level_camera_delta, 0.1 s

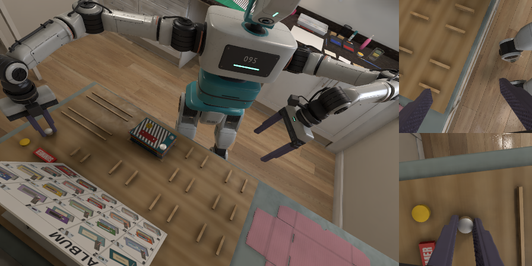R -402 655 414, 0 100 0, 69 0 72, 24. L 353 521 381, -34 94 0, -3 -1 100, 109. Camera 684, 18 78 59, 97 -23 0

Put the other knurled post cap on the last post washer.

R512474501500498500476 L500500500
